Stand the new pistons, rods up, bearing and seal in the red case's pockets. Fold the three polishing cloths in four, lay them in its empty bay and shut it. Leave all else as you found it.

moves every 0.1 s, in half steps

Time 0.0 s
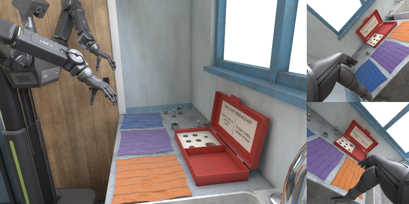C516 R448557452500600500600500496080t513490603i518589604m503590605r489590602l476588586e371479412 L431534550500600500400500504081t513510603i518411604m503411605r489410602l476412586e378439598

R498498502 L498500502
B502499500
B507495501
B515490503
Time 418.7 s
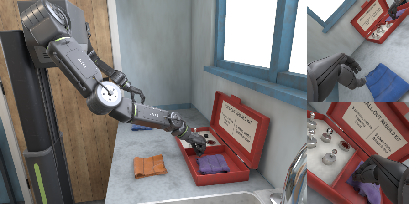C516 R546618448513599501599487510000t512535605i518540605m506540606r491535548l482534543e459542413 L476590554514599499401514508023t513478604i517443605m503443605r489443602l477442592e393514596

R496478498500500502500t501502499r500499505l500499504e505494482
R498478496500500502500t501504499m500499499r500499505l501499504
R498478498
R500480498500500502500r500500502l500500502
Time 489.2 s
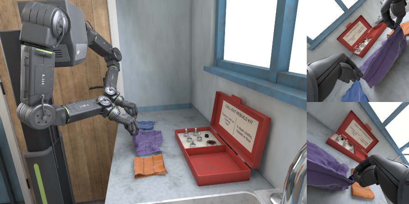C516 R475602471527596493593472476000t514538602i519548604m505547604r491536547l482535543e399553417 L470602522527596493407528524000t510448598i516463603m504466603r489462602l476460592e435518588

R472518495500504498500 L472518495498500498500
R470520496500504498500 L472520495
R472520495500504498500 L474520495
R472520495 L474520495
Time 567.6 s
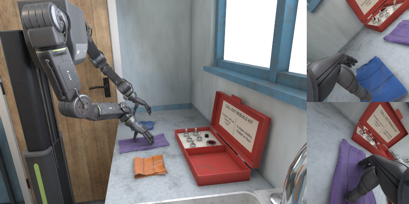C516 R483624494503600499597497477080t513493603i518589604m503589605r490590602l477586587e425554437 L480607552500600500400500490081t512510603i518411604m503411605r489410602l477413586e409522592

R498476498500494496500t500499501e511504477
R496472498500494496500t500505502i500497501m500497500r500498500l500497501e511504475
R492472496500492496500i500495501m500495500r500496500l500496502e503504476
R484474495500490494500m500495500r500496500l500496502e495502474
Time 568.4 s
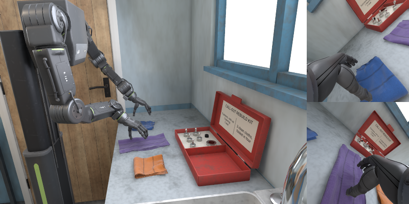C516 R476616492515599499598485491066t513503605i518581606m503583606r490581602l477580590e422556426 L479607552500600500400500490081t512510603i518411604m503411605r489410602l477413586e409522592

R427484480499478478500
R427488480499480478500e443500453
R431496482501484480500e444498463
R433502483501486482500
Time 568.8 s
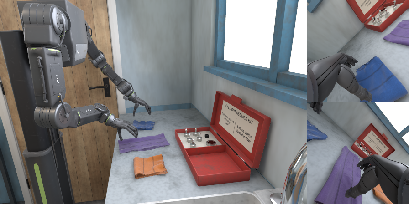C516 R464614489527596501596473502069t513499605i518581605m503581605r490581602l477580590e413556417 L479607552500600500400500490081t512510603i518411604m503411605r489410602l477413586e409522592

R435506483501488484500
R437508483501490486500
R443512485501492486500
R451516487501492488500
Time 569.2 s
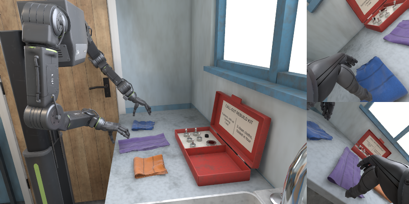C516 R454615486535593503593464507069t513499605i518581605m503581605r490581602l477580590e407555413 L479607552500600500400500490081t512510603i518411604m503411605r489410602l477413586e409522592

R465520490e474496499
R478522493e476496505
R488524495500500498500e485498511
R494526498e495500512
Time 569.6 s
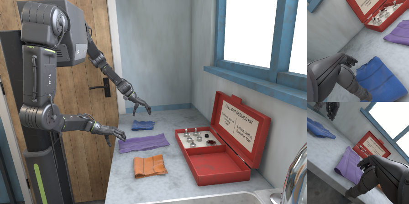C516 R450619486538593504592462509069t513499605i518581605m503581605r490581602l477580590e404554414 L479607552500600500400500490081t512510603i518411604m503411605r489410602l477413586e409522592

R498526498
R500526498
R500526498
R500522498
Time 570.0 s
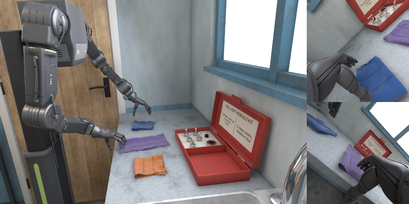C516 R450624486538592503592462509069t513499605i518581605m503581605r490581602l477580590e404555416 L479607552500600500400500490081t512510603i518411604m503411605r489410602l477413586e409522592

R500514498
hold
R498502498
hold
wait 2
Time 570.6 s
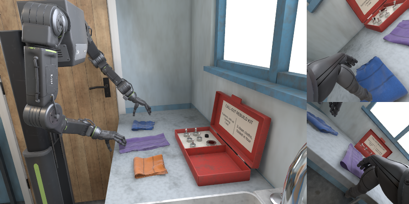C516 R450625486538592504592462509069t513499605i518581605m503581605r490581602l477580590e405555417 L479607552500600500400500490081t512510603i518411604m503411605r489410602l477413586e409522592

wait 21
R500502498
R500506498
R500508498
R498508498
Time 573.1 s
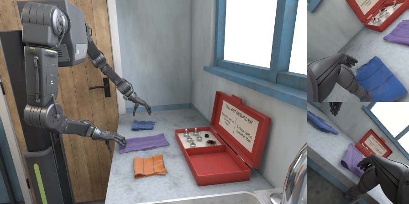C516 R450626486538592503592462509069t513499605i518581605m503581605r490581602l477580590e405555418 L479607552500600500400500490081t512510603i518411604m503411605r489410602l477413586e409522592

R498508496
R498508496
R498508496500500502500
R498508498
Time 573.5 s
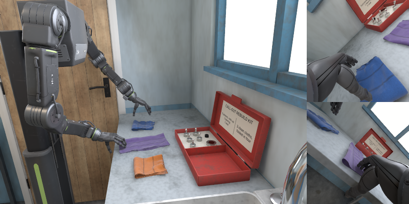C516 R450628485537593504592462509069t513499605i518581605m503581605r490581602l477580590e405555418 L479607552500600500400500490081t512510603i518411604m503411605r489410602l477413586e409522592

hold
hold
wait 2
R498500498t500501500i500497500m500497500r500498500l500499500
Rt500503500i500498500m500498500r500494500l500497501
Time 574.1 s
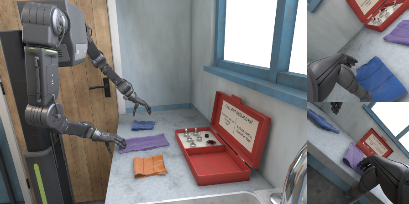C516 R450628485537593503592463509069t513499605i518581605m503581605r490580602l477579590e405555419 L479607552500600500400500490081t512510603i518411604m503411605r489410602l477413586e409522592

R496498498t500510501i500494501m500497500l500497501
R494498496t500503499i500495500m500495500r500498500
R494498496t500502499i500495500m500495500r500498500
R494498496t500501499i500496500m500495500r500496500l499500500
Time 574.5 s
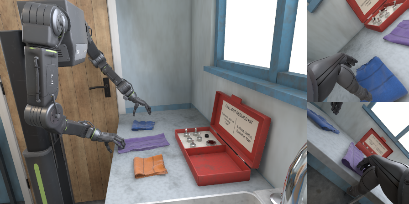C516 R449628485537593503592463509059t513504604i517576605m503576605r490575602l478574592e405555418 L479607552500600500400500490081t512510603i518411604m503411605r489410602l477413586e409522592

R494498498t500501500i500499500m500498500l499499500
R494498498t500506500i500496500m500498500r500496500l499498500
R494498498t500503500i500498500m500498500r500498500l500502499
Rt500505500i500495500m500495500r500496500l500501499
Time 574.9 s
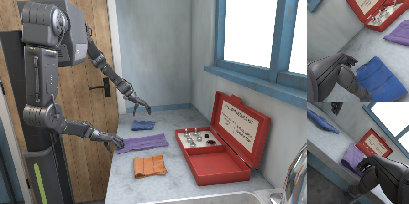C516 R449628485537593503592463509053t513508604i517574605m503575605r490571602l478570593e404555418 L479607552500600500400500490081t512510603i518411604m503411605r489410602l477413586e409522592

R496496498i500495500m500495500l499501499
R496496498t500505500i500495500m500495500r500496500l499501499
R494498498i500495500m500495500r500497500l499502498
R494498498t500504500i500495500m500495500r500496500l499500498
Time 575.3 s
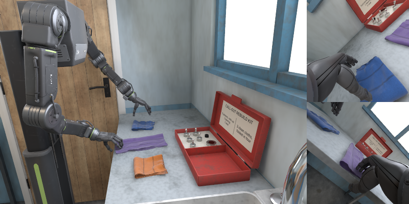C516 R448627485537593503592463509042t513513604i517568605m503569605r490566602l477569593e404555418 L479607552500600500400500490081t512510603i518411604m503411605r489410602l477413586e409522592

R494498498i500495500m500495500l499503499
R494498498t500504500i500495500m500495500r500496500l500507499
R494498498i500495500m500495500
Rt500504500i500495500m500495500r500495500
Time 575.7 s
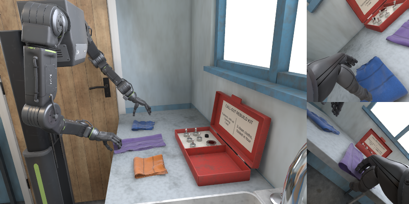C516 R447627485537593503592463509034t513517604i517563605m503564605r490562602l477575592e403555417 L479607552500600500400500490081t512510603i518411604m503411605r489410602l477413586e409522592

R496498496t499503500i500495500m500495500
R494498496t499503500i500495500m500495500r500496500
Rt500503500i500494500m500495500
R494498498t500503500i500494500m500495500r500496500
